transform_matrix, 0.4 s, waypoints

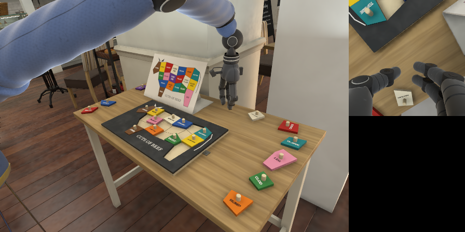R 368 -1009 92, 1 3 -100, 100 1 1, 24, tips 0 -24 177, 15 22 178, -15 22 178. Base. Camera -459 -751 529, 87 -2 -49, -8 -99 -10
matrix: -0.009 1.000 0.009 0.368 0.999 0.008 0.031 -1.009 0.031 0.009 -0.999 0.092; gripper: 0.024; thumb: 0.000 -0.024 0.177; index: 0.015 0.022 0.178; middle: -0.015 0.022 0.178
base: 0.000 0.000 0.000

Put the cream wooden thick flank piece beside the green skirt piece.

matrix: -0.145 0.989 -0.002 0.373 0.989 0.145 -0.001 -1.135 0.000 -0.002 -1.000 0.086
